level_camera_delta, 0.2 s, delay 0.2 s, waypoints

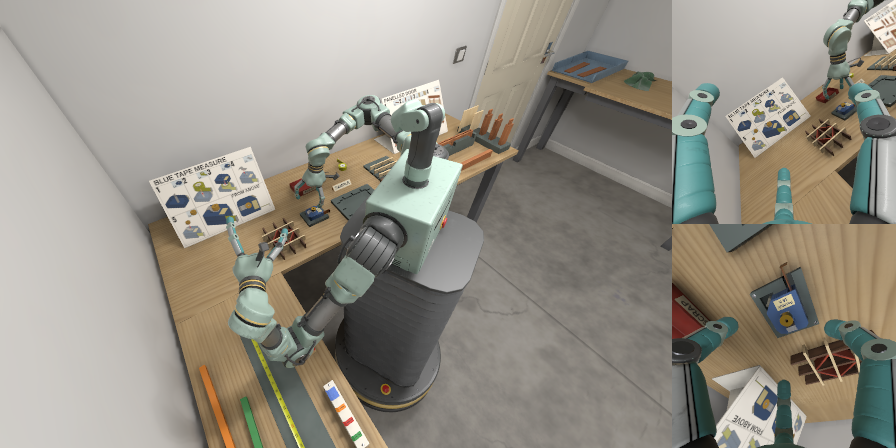R -131 857 974, -18 98 2, -38 -5 -92, 102, tips 0 -63 147, 49 28 147, -49 28 147. L -239 606 526, -18 7 98, 98 -3 18, 142, tips 0 82 147, 71 -41 147, -71 -41 147. Base. Camera 979, -2 73 69, 100 3 0

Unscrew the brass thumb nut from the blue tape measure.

R500525500496521489470t500513500i484491500m516491500 L500500501500500500500 B500500500
